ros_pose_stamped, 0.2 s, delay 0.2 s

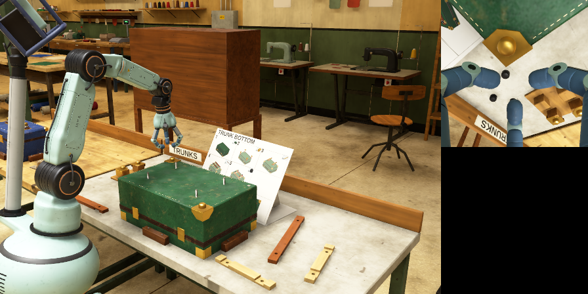R 456 23 227, 11 0 -99, -35 94 -4, 33, tips 0 -25 133, 21 12 133, -21 13 132. Base. Camera -691 -1265 774, 72 63 -31, 66 -75 -1
pose: {position: {x: 0.4560, y: 0.0227, z: 0.2273}, orientation: {x: -0.176, y: 0.983, z: -0.012, w: 0.053}}
gripper: {position: 0.0332}
thumb: {thumb_x: 0.0000, thumb_y: -0.0247, thumb_z: 0.1327}
index: {index_x: 0.0213, index_y: 0.0123, index_z: 0.1328}
middle: {middle_x: -0.0211, middle_y: 0.0125, middle_z: 0.1322}
base: {forward: 0.0000, left: 0.0000, turn_left: 0.000}

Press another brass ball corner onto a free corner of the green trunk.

pose: {position: {x: 0.4580, y: 0.0902, z: 0.2159}, orientation: {x: -0.269, y: 0.949, z: -0.016, w: 0.162}}
gripper: {position: 0.0333}
thumb: {thumb_x: 0.0000, thumb_y: -0.0250, thumb_z: 0.1323}
index: {index_x: 0.0216, index_y: 0.0121, index_z: 0.1330}
middle: {middle_x: -0.0211, middle_y: 0.0127, middle_z: 0.1322}
base: {forward: 0.0000, left: -0.0001, turn_left: 0.000}
